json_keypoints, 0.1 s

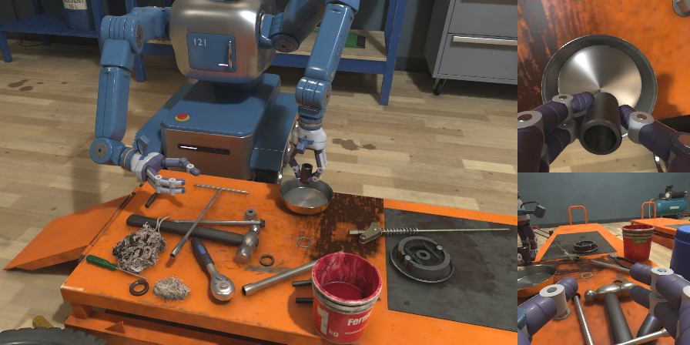R 644 83 313, 20 98 -7, 98 -20 0, 48, tips 0 -33 146, 12 32 147, -12 32 147. L 476 357 261, 0 -1 -100, -23 -97 1, 18, tips 0 19 144, 12 -17 146, -12 -15 146. Camera 1471 439 885, -83 -18 -53, -22 98 1
{"right": {"points": [620.6, -34.1, 322.4, 610.9, 89.9, 313.4, 677.9, 76.4, 313.5], "thumb": [0.0, -33.3, 145.6], "index": [11.5, 32.1, 146.6], "middle": [-11.5, 32.3, 146.7]}, "left": {"points": [475.2, 357.8, 380.5, 471.3, 338.2, 260.7, 480.0, 375.3, 260.4], "thumb": [0.0, 19.4, 144.1], "index": [11.5, -16.6, 146.2], "middle": [-11.5, -15.1, 146.3]}}

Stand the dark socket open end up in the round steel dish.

{"right": {"points": [620.6, -34.2, 322.4, 610.9, 89.9, 313.5, 678.0, 76.2, 313.5], "thumb": [0.0, -33.2, 145.7], "index": [11.5, 33.1, 146.5], "middle": [-11.5, 32.2, 146.8]}, "left": {"points": [472.8, 360.8, 375.5, 469.8, 349.9, 255.5, 475.1, 372.6, 255.5], "thumb": [0.0, -20.2, 118.3], "index": [11.5, 17.4, 127.2], "middle": [-11.5, 19.9, 127.3]}}
